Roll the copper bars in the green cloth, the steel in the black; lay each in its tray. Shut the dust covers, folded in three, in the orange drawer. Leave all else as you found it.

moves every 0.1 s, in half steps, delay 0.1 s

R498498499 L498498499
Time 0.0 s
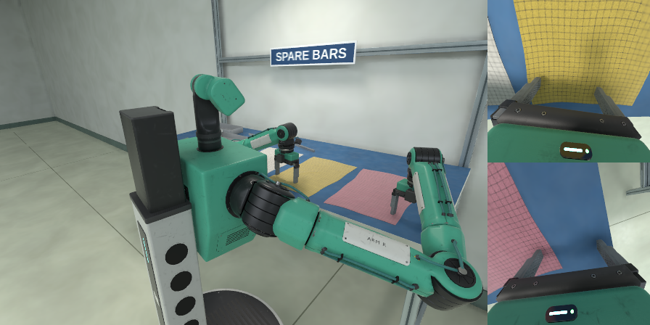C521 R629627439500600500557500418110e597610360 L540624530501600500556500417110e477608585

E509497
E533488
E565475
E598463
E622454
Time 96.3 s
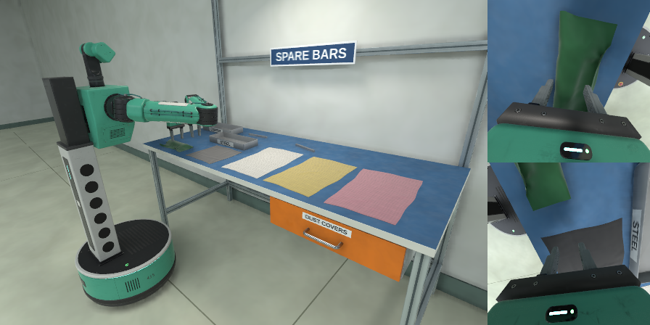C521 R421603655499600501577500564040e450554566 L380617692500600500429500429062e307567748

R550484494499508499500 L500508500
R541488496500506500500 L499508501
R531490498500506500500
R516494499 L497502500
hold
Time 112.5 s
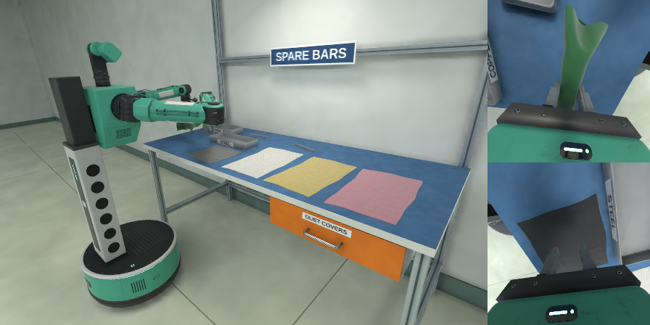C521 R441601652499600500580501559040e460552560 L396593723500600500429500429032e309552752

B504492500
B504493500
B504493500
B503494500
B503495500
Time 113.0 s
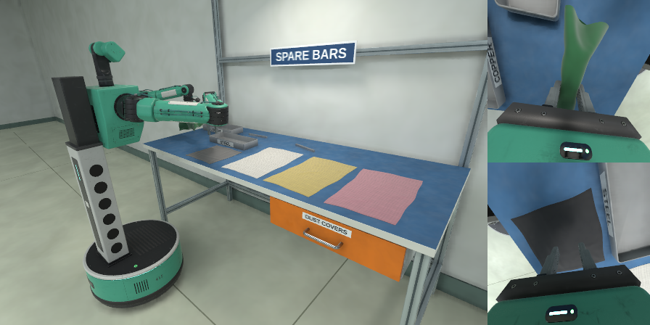C521 R446601651499600500580501559040e465552559 L400593722499600500429500429032e313552751

B502497500
B501498500
hold
B501499500
B501498500
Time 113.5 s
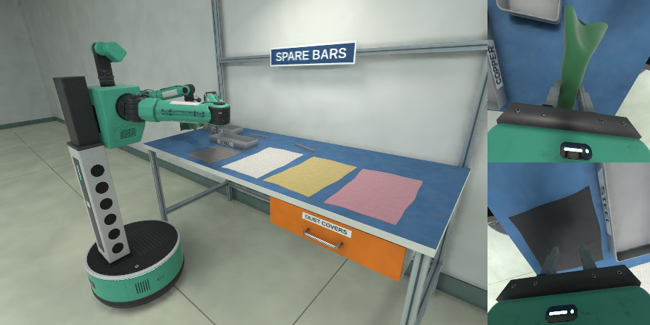C521 R447600650499600500580501559040e466552559 L401592721500600500429500429032e315552751

B501497500
B502496500
B503495500
B504495500
B504494500
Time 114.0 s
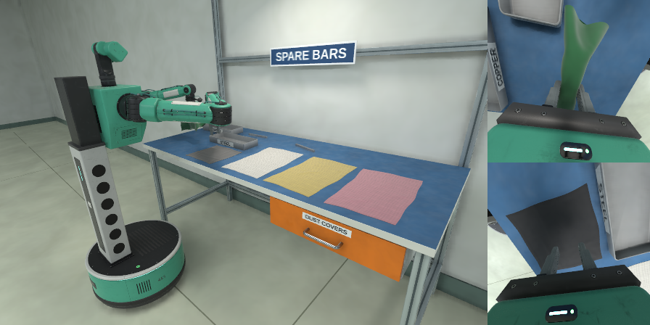C521 R450600650499600500580501559040e468552558 L404593721500600500429500429032e317552750

B504492500
B504491500
B505492500
B505492500
B505491500
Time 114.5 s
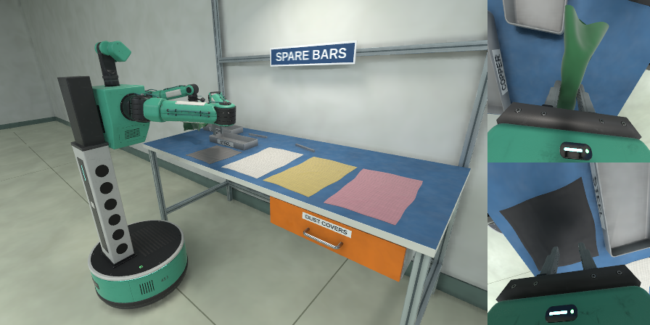C521 R455600648499600500580501559040e473552557 L409593719500600500429500429032e322552749

B505491500
B505492500
B505492500
B504493500
B503494500
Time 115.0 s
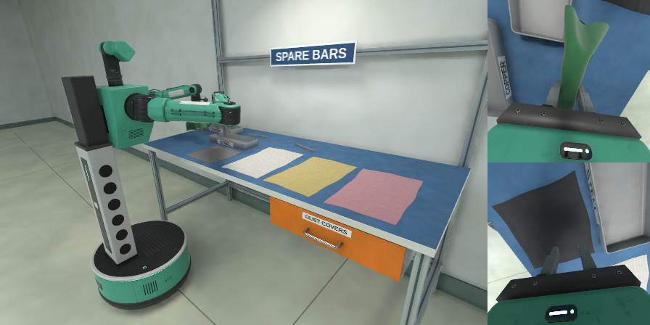C521 R460601647499600500580501559040e479552556 L414593718499600500429500429032e327552747

B503495500
B503496500
B502497500
hold
B500499500
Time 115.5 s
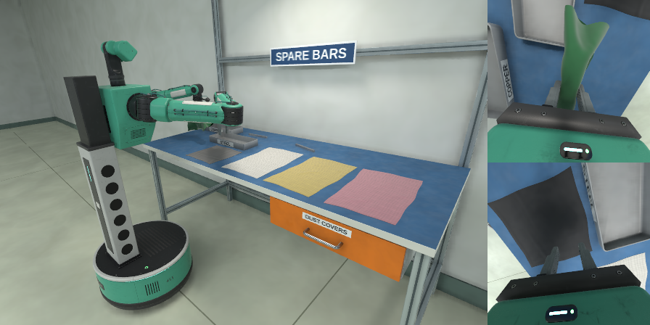C521 R462601647499600500580501559040e481552555 L416593718499600500429500429032e329552747

hold
B501498500
B502496500
B503495500
B503495500
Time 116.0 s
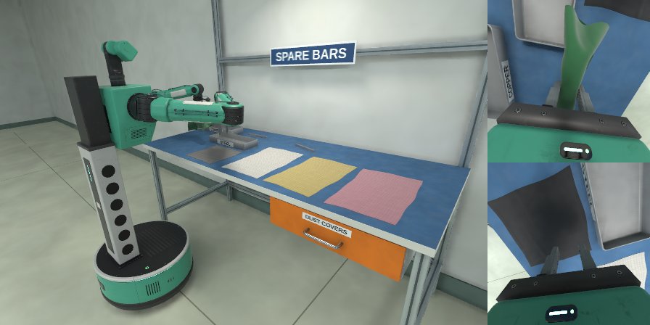C521 R464600646499600500580501559040e482552555 L418593717500600500429500429032e331552746

B504494500
B504492500
B505492500
B505492500
B505491499
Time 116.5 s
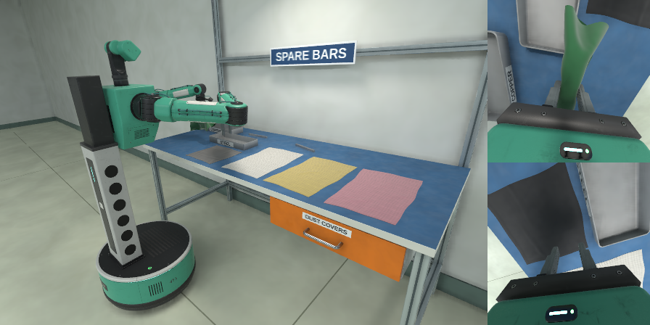C521 R468601645499600500580501559040e487552554 L423593716500600500429500429032e336552745

B505491500
B505491500
B505491500
B504492500
B504493500
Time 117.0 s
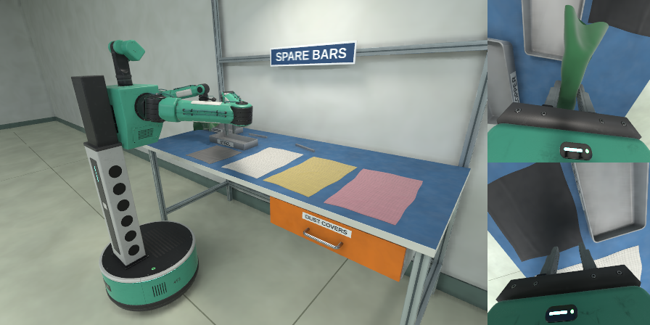C521 R474601644499600500581501559040e492552552 L428593715499600500429500429032e341552744

B504494500
B503494500
B503495500
B502496500
B501498500
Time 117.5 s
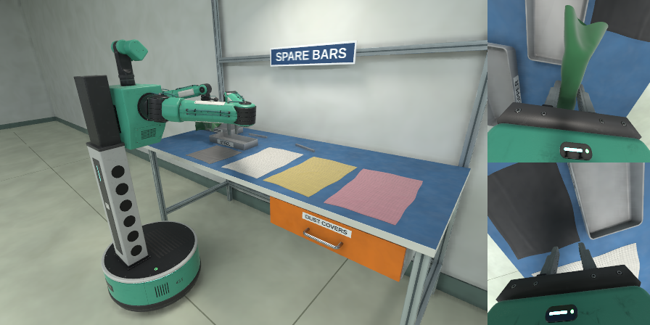C521 R477601643499600500581501559040e496552551 L431593714499600500429500429032e345552743

hold
B501499500
hold
L499494499 B502497500
B502496500
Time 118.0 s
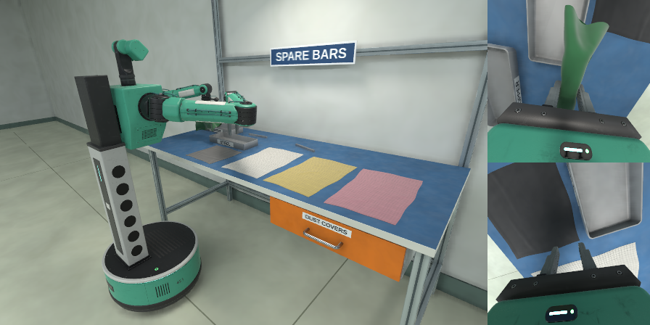C521 R478600643499600500581501559040e497552551 L432593714500600500429500429032e346552743

B503495500
B503494500
B504493500
B504492500
B505492500
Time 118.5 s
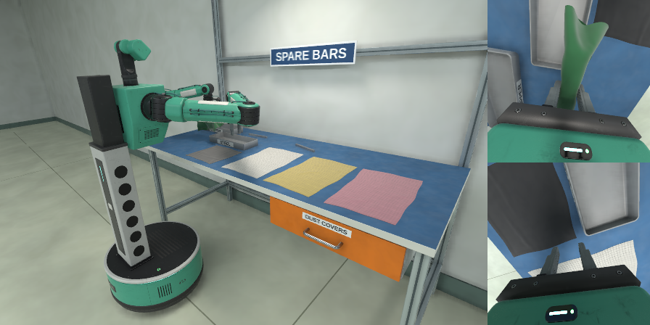C521 R482600642499600500581501559040e501552550 L436593713500600500429500429032e349552742

B505492500
B505491499
B505491500
B505491500
B505492500
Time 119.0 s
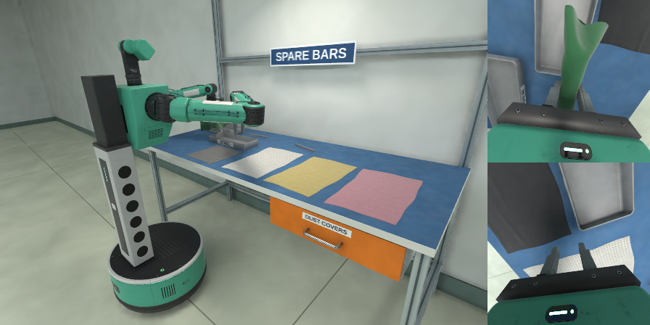C521 R487600640499600500581501559040e506552549 L442593711500600500429500429032e355552741

B504493500
B504493500
B504494500
B503495500
B502496500
